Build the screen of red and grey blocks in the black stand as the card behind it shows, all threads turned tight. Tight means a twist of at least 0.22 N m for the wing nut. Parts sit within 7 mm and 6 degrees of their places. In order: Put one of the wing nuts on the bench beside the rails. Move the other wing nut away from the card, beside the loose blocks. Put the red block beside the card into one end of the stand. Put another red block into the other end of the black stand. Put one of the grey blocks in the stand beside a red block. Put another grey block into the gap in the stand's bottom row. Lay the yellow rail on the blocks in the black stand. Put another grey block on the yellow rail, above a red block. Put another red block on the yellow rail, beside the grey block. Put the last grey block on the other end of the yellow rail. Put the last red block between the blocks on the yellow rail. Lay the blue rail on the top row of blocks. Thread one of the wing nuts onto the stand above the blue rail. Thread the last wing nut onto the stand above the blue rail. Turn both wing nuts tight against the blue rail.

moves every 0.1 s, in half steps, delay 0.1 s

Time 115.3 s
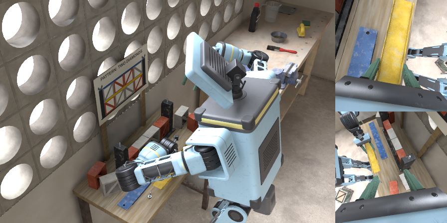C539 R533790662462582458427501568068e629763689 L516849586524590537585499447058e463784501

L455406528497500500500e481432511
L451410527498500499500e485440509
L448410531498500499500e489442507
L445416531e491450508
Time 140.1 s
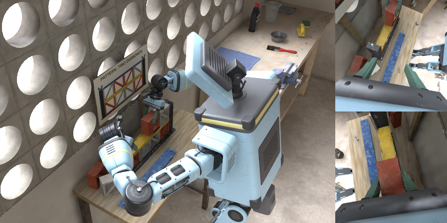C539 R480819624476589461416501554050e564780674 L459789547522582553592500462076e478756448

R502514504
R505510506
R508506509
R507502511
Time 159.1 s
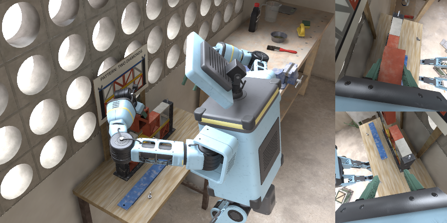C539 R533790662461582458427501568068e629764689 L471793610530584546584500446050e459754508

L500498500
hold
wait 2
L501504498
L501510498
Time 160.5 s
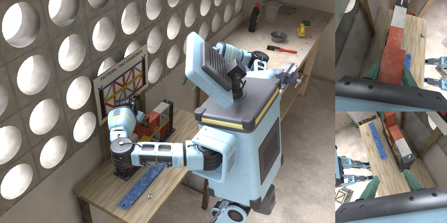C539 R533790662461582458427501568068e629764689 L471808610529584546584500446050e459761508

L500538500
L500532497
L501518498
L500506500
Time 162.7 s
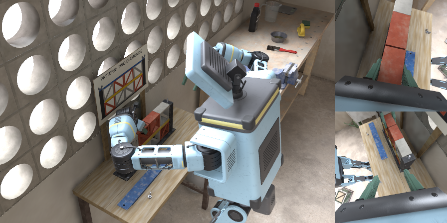C539 R533790662461582458427501568068e629764689 L471820610529584546584500446057e460768508

L500502500
hold
L500500500
hold
hold
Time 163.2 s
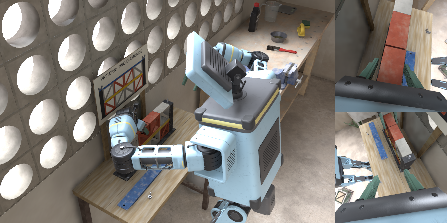C539 R533790662461582458427501568068e629764689 L471820610529584546584500446068e460768508

hold
R487516477500498500500 L491478488
R474532452 L486456476e494472475
R463546430501496498500 L480444467
R457554421501494498503 L479440458500498500500
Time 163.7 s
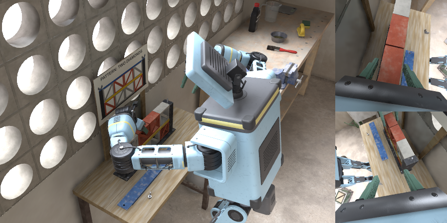C539 R529795655462582458426501567068e623767689 L469814607529584546584500446068e459764504

R456558417 L477438444501496498500
R456556417500496500500 L481444427501494498500
R457556416501496498500 L484452414501492498500
R454556416501496498500 L486460408501492498500
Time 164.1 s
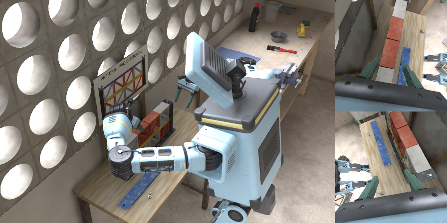C539 R519807637465583456423501564071e607777689 L464802593528583548586500449068e460759488

R454556416500496500500e422538483 L487468406501492498500
R456556417500496500500 L489472403501492498500
R456554417502496501500 L491476401501492498500e535486406
R456556417503496500503 L492476403501492498500
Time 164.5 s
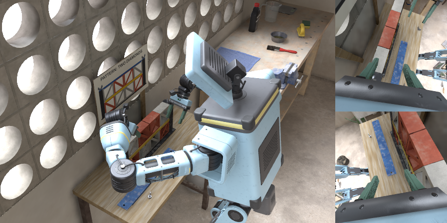C539 R511818621467583456422501562071e594783685 L462796575525583550589500454068e464758472

R456556417501496498500 L491476404501492498500
R456556417500496500500 L493478408501494498500
R456558417502496501500 L494482427500496500500
R457560418502496501500 L495486451500496500500
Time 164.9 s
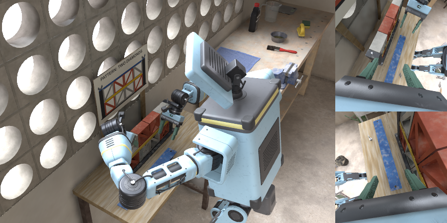C539 R500832601469584456419501559074e574795673 L460790552523582553592501460068e476756451

R456560420500496500500 L497490475
R455562422501494498500 L497496490
R456564423501494498500
R460564428502494501500 L498500499
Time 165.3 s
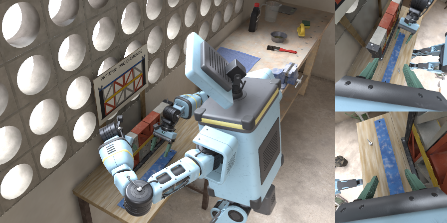C539 R490846583471585455417501556074e561803658 L459789547522582553592501461068e478755448

R470552444502496501500
R480536461500498500500
R489522479
R493510492
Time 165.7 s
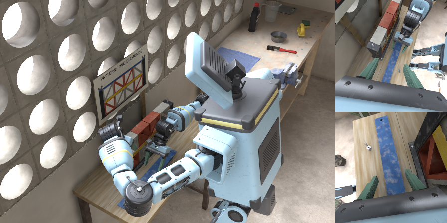C539 R485856572473585455415501553074e556806648 L459788547522582553592501461068e478755448

hold
R500500500
hold
hold
hold
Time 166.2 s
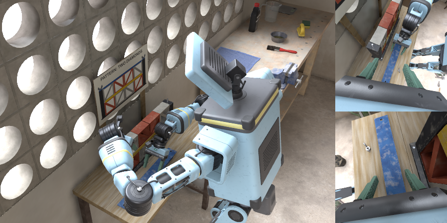C539 R484856571472585455415501553074e556806648 L459789547522582553592500461068e478755448

R495514494
R488528486
R489532481
R491528485
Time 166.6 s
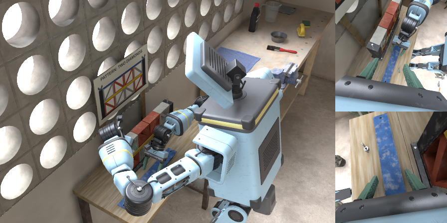C539 R482861569472585455415501553074e555808645 L459789547522582553592500461068e478755448

R494524488
R495518494
R496508495
hold
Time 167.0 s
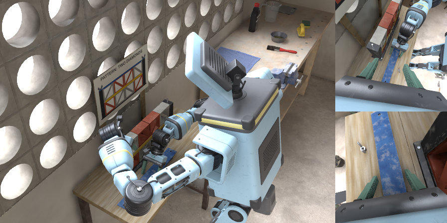C539 R481865567472585455415501553074e554809642 L459789547522582553592500461068e478755448

hold
R500500500502500501460
R500500500502500501460
R500500500500500500460
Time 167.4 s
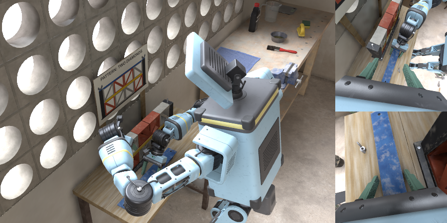C539 R481865567472585455415500553063e554809642 L459789547522582553592500461068e478755448

R500500500498500499460
R500500500498500499490
R500500500500500500490
R500500500500500500490
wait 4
R502474501
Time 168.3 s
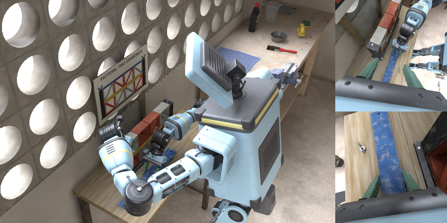C539 R481865567472585455415500553058e554809642 L459789547522582553592500461068e478755448

R505448506500500497500
R513420523501498498500
R525406540502498497500
R529404551502498494500
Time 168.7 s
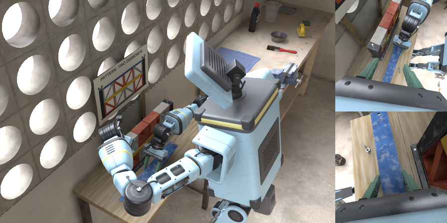C539 R484852572475587457415501553058e554804649 L459788547522582553592501461068e478755448

R525404552502498494500
R519406553502498497500
R512404553502498497500
R507406553
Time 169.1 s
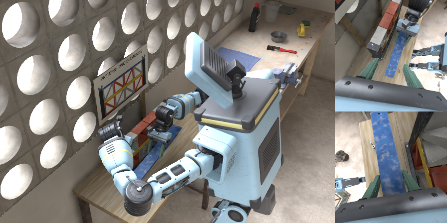C539 R489833583479589460415504552058e555794659 L459789547522582553592500461068e478755448

R502404552500500497500
R498406554501500498500
R491406557
R485410559
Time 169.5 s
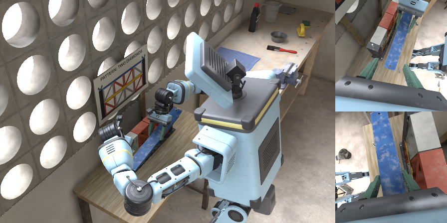C539 R489814595481590460414505551058e556783666 L459789547522582553592500461068e478755448

R478412561
R468424567496502505500
R459442569494504508500
R452486564493506509500
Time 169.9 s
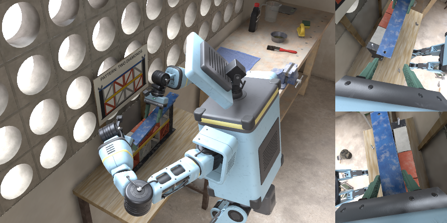C539 R482799609479588458415504552058e557775670 L459789547522582553592500461068e478755448

R454524553491506511500
R471544531494504508500
R489538511
R498522499500500503500
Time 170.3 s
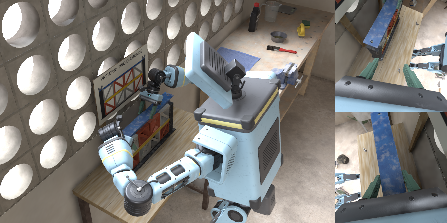C539 R475807617473585455416502554058e559780670 L459789547522582553592500461068e478755448

R501508498
hold
hold
hold
hold
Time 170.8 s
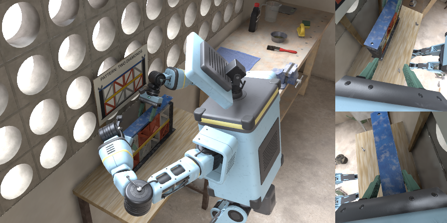C539 R475809617472585455416501554058e559781670 L459789547522582553592500461068e478755448

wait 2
R500500500
R500506500
R503508500
R502508501
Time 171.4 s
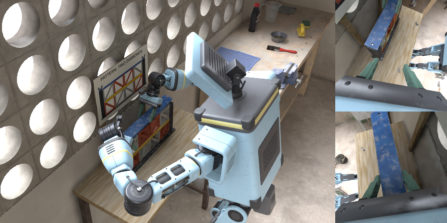C539 R475810617473585456416501554058e559781670 L459789547522582553592500461068e478755448

R502508501
R502508501
R500506500
R500506500
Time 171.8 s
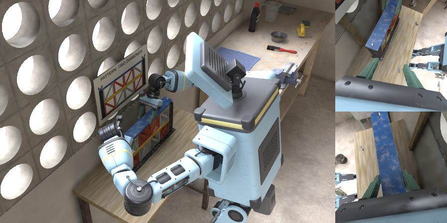C539 R475813617472585455416501554058e560783670 L459789547522582553592500461068e478755448

R503506500
R503506500
R502502501
R502498501
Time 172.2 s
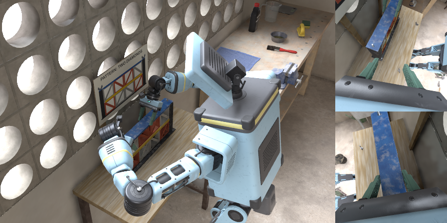C539 R475815617472585455416501554058e560784669 L459789547522582553592500461068e478755448

hold
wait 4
R501502498501502498518
hold
hold
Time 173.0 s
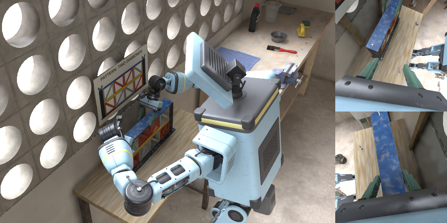C539 R475815616472585456416500554075e560784669 L459789547522582553592500461068e478755448

hold
L500500500
hold
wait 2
R506478512
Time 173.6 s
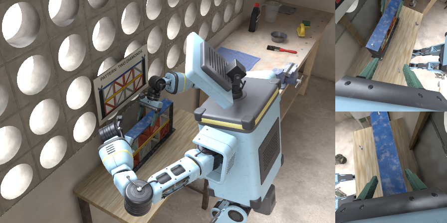C539 R475816616472585456416501555076e560784669 L459789547522582553592500461068e478755448

R516456522
R525444530502498501500
R538446530503496500491
R566462523510488497500
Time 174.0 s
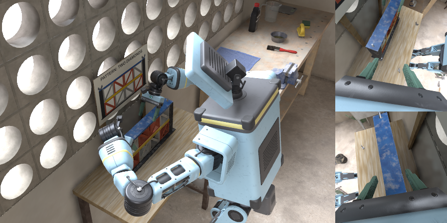C539 R479806621472585456416500554075e564779674 L459789547522582553592500461068e478755448

R590488514518480496493
R599512506521476496500
R601530500519474495494e553496526
R598546501519472495500e553502523
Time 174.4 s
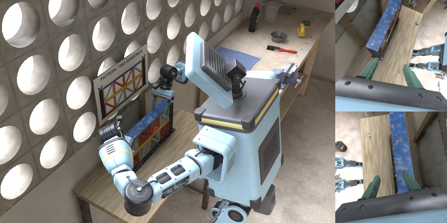C539 R498805624480591464409496541055e575777681 L459789547522582553592500461068e478755448

R596552501518470496495e551508519
R591560500516470495500e549514515
R586558504516470495495
R583562507516470495500
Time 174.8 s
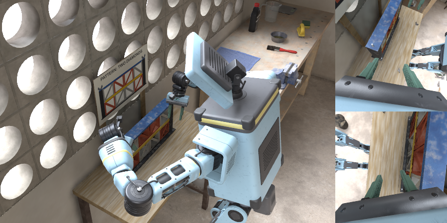C539 R518816624489596473402495520045e586779685 L459789547522582553592500461068e478755448

R581566510516470495496
R580568514517468498500
R576570519517468498500
R573570524517468498500
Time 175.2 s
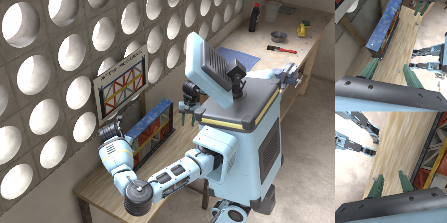C539 R536831627497599483400496495041e598783686 L459789547522582553592500461068e478755448

R571570530516470499500
R566570536516470499500
R560566540514470498500
R547552534511476499500
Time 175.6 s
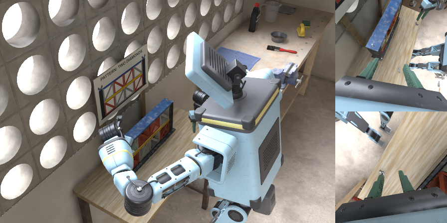C539 R551846633500600494404499472041e611784686 L459789547522582553592500461068e478755448

R532536525508484499500
R516518515506492499500
R507508508503496500500
hold
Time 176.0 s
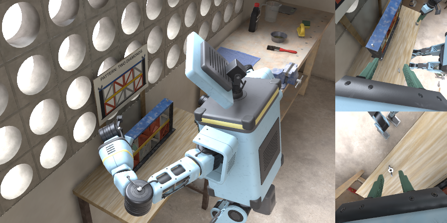C539 R557853638501600500408501462041e616784686 L459789547522582553592500461068e478755448

hold
hold
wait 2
R500516500
R500532500
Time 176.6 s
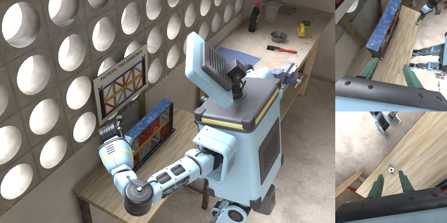C539 R557854638501600500408501461041e616784686 L459789547522582553592501461068e478755448

R500540500500502500500
R500538500
R500530500
R502524501
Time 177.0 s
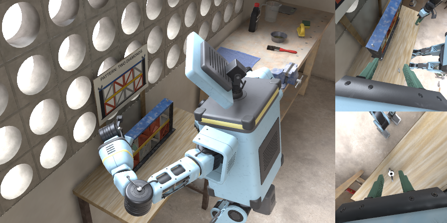C539 R557862638501600500407501462041e615788685 L459789547522582553592500461068e478755448

R500520500
R500516500
R500508500
hold
